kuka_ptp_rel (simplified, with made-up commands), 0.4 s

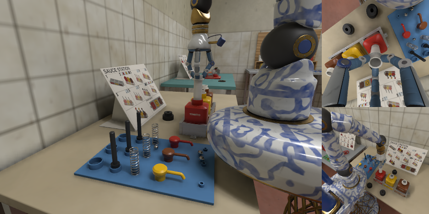R joints -23 -5 -56 132 -5 52 -63, 297 -170 239, -1 1 -100, 85 53 0, 27, tips 0 -22 146, 20 11 146, -18 10 146. Torso joints 567. Base. Camera 186 525 314, 35 -89 -29, -93 -36 -2

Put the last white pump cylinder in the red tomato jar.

PTP_REL {A1 5.29, A2 14.42, A3 0.37, A4 4.78, A5 18.41, A6 -11.99, A7 -18.59}
GRIP(12.5)
SET_thumb({thumb_x 0.0, thumb_y 2.1, thumb_z -1.0})
SET_index({index_x -2.5, index_y -1.5, index_z -1.0})
SET_middle({middle_x 3.5, middle_y -2.2, middle_z -1.7})
